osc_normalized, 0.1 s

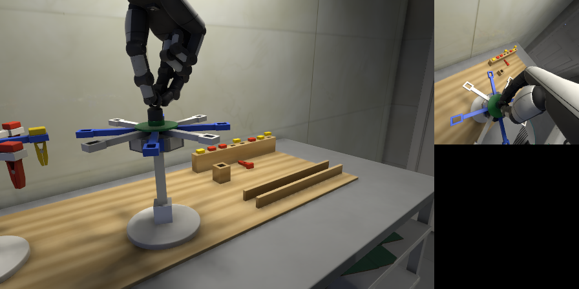R 564 353 278, -12 16 -98, 57 -80 -20, 8, tips 15 50 176, 32 76 176, 13 84 177, -14 61 80, -32 60 72. Base. Camera 64 407 329, 91 -31 -29, -33 -95 -2

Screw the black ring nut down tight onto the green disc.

[-0.004, 0.000, 0.014, 0.000, 0.000, 0.000, 0.70, 0.009, 0.006, 0.005, 0.000, 0.021, 0.001, -0.006, -0.002, 0.001, 0.000, -0.014, 0.041, -0.001, 0.011, 0.015, 0.000, 0.000, 0.000]
